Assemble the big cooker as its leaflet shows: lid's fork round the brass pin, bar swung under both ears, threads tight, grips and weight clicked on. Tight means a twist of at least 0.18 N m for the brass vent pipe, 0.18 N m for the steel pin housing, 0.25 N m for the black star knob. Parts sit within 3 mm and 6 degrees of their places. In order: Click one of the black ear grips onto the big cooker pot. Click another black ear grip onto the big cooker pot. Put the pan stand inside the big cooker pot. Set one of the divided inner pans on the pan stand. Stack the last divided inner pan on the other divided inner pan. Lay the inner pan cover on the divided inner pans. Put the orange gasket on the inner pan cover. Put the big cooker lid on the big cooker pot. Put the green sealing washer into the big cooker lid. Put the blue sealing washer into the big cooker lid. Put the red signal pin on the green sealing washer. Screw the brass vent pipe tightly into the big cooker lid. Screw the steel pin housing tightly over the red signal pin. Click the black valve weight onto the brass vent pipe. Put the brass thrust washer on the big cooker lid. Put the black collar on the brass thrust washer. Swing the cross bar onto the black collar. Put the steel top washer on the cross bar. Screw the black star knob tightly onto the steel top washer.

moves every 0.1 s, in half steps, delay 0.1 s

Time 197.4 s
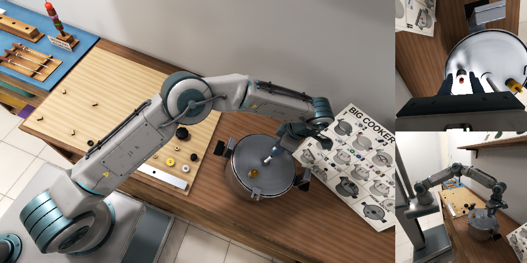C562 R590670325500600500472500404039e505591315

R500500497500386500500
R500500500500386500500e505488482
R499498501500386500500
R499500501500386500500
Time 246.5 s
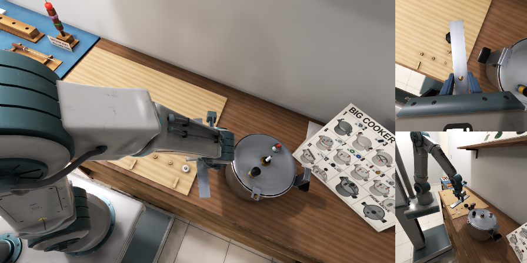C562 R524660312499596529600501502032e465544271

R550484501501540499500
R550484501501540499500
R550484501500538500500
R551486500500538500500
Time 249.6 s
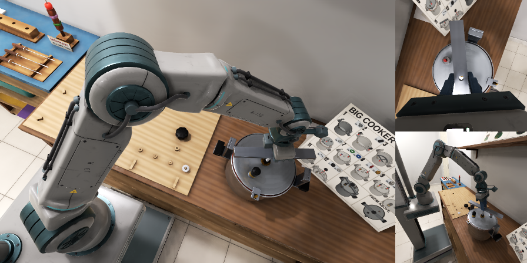C562 R579652312529596502503501400032e483558296

R501518499
R501524499
R501524499
R500520500
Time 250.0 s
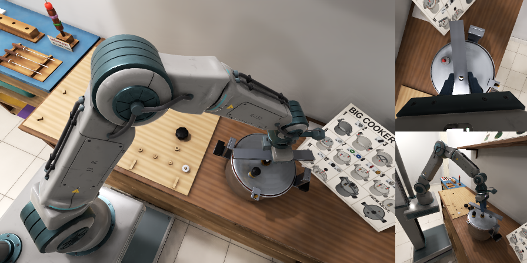C562 R580657312529596502503501400032e485560297

R499514501
R497506500
hold
R500498500
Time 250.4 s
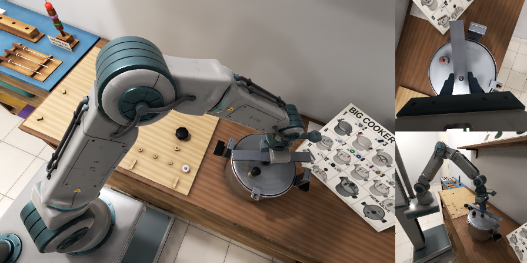C562 R580659312529596502503501400032e486560297

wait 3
R500510500
R500524500
R500530500
R499526499
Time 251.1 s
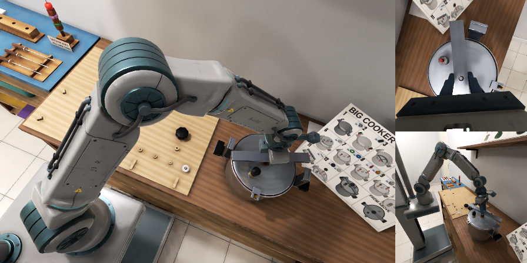C562 R580662312529596502503501400032e487562298

R499518499
R500512500
R500506500
hold
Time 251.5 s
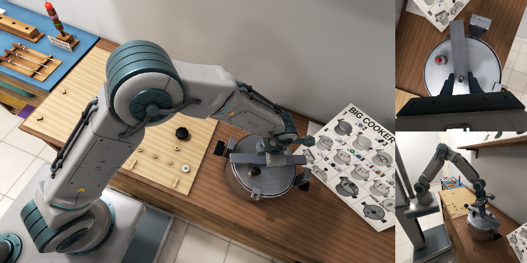C562 R580666312529596502503501400032e489563298

hold
hold
R499500501500500500514
hold
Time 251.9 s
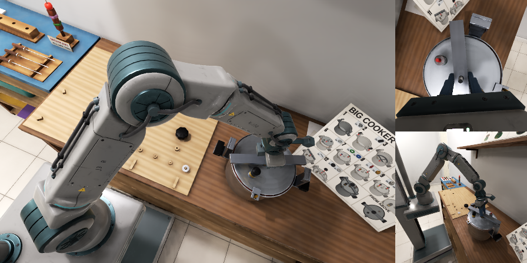C562 R580666312529596502503501400046e489563298

R500500500500508500486
R501500499499520499500
R500500500497528500500
R499500501500532500500
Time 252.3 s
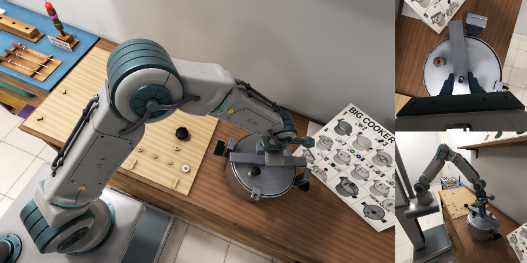C562 R580666312530595498491500400032e488564302

R500500500500534500500
R499500499500534500500
R499500499500532500500
R500500500500532500500
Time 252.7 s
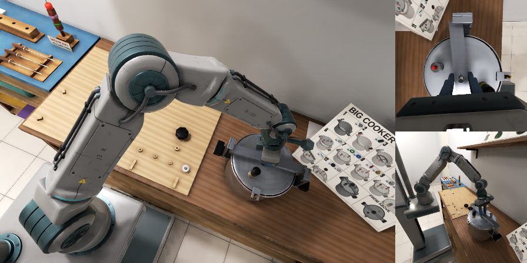C562 R579666311528596491467501406032e486567308

R500500500500526500500
R500500500
hold
hold
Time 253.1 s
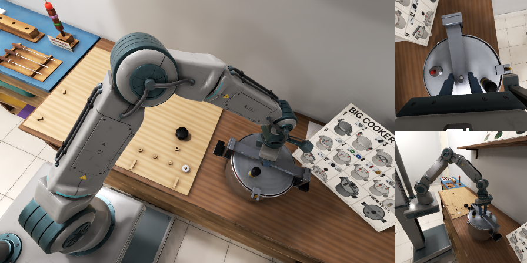C562 R580666311527595488457501410033e486569311

hold
hold
R500502500
hold
hold
R500502500500500500511
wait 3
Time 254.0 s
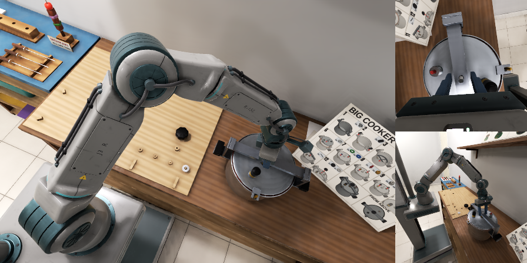C562 R580667311527595488457501410044e486569311

hold
hold
R500476500
R497450500
R484432501500496503500
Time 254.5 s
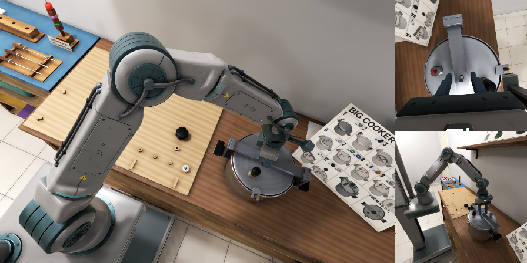C562 R579662311527595488457501410044e485567309

R464432502500486506503
R432460505500468508500
R402490507498454513495
R389512508498448515500
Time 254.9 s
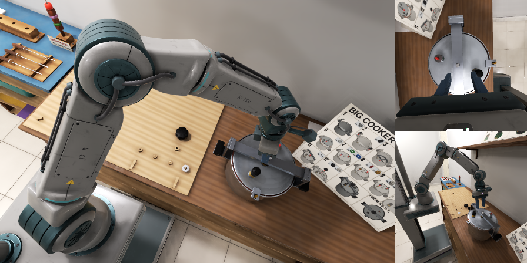C562 R566653312524597492476498403043e475557302

R390518510498448515500
R391520507499448517500
R389520508499450517500
R388520507498450515500
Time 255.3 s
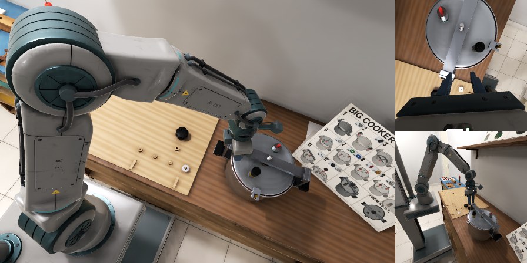C562 R543657314514599498514496401043e465549292

R388520507498450515503
R389520505498448515500
R395526506498450515495
R413550505499460514500
